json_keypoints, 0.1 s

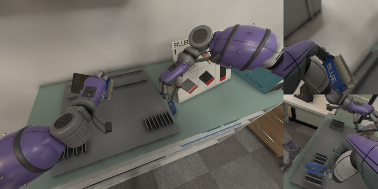R 401 -225 139, -28 0 -96, 7 100 -2, 4, tips 15 36 124, 23 55 125, 7 55 125, -10 43 56. L 527 21 147, 69 -11 -72, -63 40 -67, 82, tips 15 0 125, 23 -97 126, 6 -97 126, -10 -44 56. Base. Head -19 49. Camera 166 -25 490, 62 -21 -76, -32 -95 0
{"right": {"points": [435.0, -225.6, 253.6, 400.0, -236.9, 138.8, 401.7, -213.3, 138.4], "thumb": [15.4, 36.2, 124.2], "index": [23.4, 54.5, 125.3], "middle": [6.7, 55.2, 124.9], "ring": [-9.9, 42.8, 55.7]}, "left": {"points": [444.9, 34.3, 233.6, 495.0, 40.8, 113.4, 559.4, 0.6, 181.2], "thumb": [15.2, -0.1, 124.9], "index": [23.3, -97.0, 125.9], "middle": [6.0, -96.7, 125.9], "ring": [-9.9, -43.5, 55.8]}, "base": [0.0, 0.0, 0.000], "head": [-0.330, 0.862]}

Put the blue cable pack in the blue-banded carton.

{"right": {"points": [442.7, -219.4, 268.8, 401.7, -229.2, 156.0, 405.2, -209.6, 154.8], "thumb": [17.4, 53.2, 118.1], "index": [21.4, 44.9, 121.4], "middle": [6.0, 46.6, 120.2], "ring": [-9.9, 42.8, 55.6]}, "left": {"points": [444.9, 34.1, 233.5, 499.6, 37.7, 118.3, 554.6, 3.3, 176.2], "thumb": [15.9, -17.7, 125.8], "index": [23.1, -89.8, 127.0], "middle": [5.9, -87.8, 126.0], "ring": [-9.9, -43.6, 55.8]}, "base": [0.0, -0.1, 0.000]}
